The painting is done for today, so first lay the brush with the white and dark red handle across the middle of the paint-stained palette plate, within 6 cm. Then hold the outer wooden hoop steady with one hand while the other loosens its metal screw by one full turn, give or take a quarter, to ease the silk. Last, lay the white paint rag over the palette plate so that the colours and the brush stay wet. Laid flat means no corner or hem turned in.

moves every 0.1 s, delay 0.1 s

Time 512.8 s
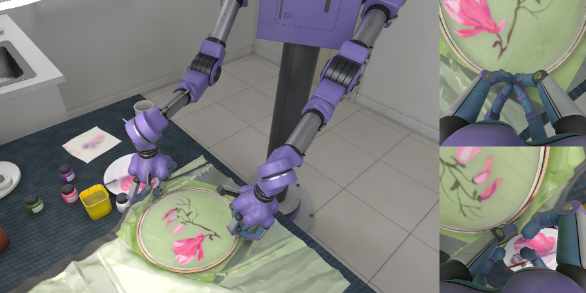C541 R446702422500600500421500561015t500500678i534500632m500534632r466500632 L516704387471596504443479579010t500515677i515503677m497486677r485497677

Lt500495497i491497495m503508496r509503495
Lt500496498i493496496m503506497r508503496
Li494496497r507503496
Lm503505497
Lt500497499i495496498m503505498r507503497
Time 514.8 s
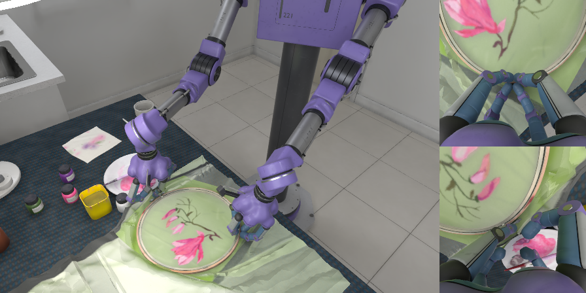C541 R446704422500600500421500561014t500501678i534500632m500534632r466500632 L516705387471595504443479580011t500515678i513504677m498484678r484497678

R500504501 Lt500499500i500496500r502503499
R499505501 Lm502501500
Rt500498502 Lt500501500i501496501
R500504500 Lm502500500r501503500
Rt500495503
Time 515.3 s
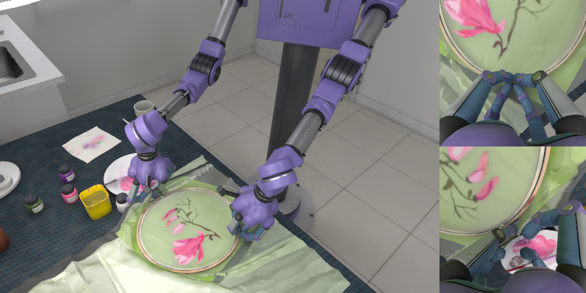C541 R445705422500600500421500561012t500503677i534500632m500534632r466500632 L516705387471595504443479580011t500515678i513504677m498484678r484497678

Rt500496502 Lm502500500
hold
Rt500493504 Li502496501
Rt500492504
hold
Lr500503500
Rt500491505
Rt500491505
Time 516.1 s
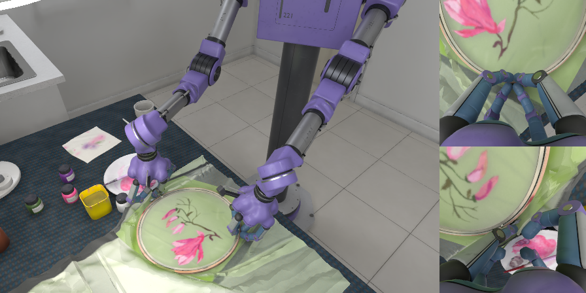C541 R445705423499600500421500561012t500503677i534500632m500534632r466500632 L516705387471595504443479580011t500515678i514504677m498484678r484497679

Rt500490505
Rt500490505
Rt500489505
hold
R503503498t500489506
R504504497t500489506
R504505496t500488506
R504505497t500488506
